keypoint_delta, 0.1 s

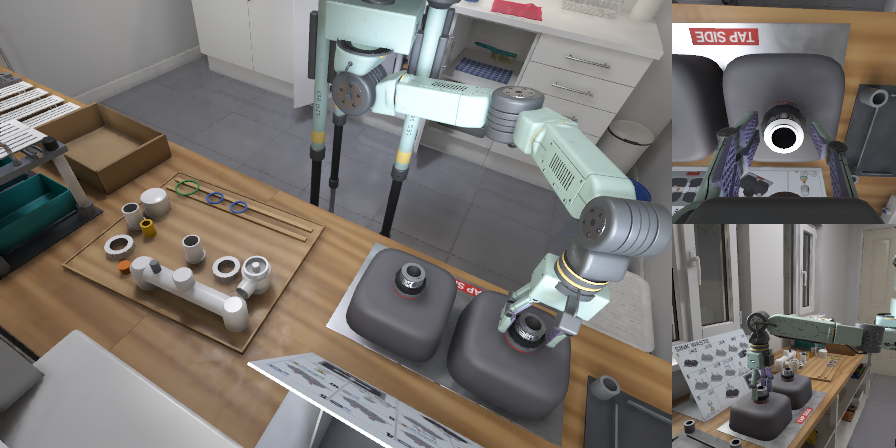R 368 538 304, 0 100 0, 89 0 -46, 64. Base. Camera 659, 5 72 69, 100 -7 0

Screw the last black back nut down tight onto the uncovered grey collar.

R500499500491501461509501539 B500500500
